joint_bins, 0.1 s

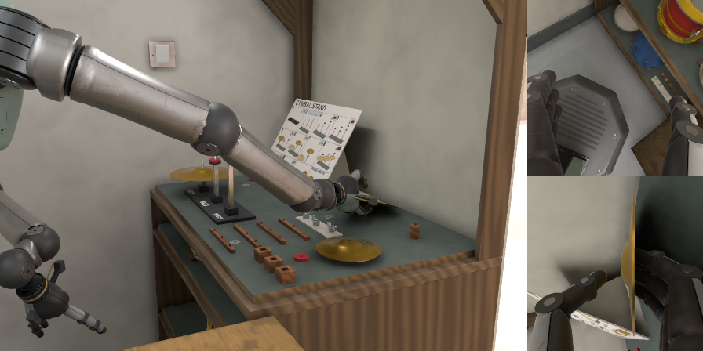R joints 63 37 -114 34 29 -5 -72, 854 -479 881, 98 -1 -20, -20 -2 -98, 25, tips 0 -19 142, 23 25 146, 0 24 146, -23 24 146. L joints 16 -4 -96 82 -68 -106 -84, 208 -81 650, 53 15 -83, 37 -93 6, 126, tips 0 76 145, 23 -74 147, 0 -74 147, -23 -74 147. Torso joints 743. Base. Camera -355 -1064 1254, 77 59 -24, 60 -80 -1

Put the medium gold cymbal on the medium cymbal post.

126 126 129 124 132 128 128 26 128 128 128 128 127 128 128 127 128 128 127 128 128 128 128 128 128 128 128 255 128 128 128 128 128 128 128 128 128 128 128 128 128 128 128 128
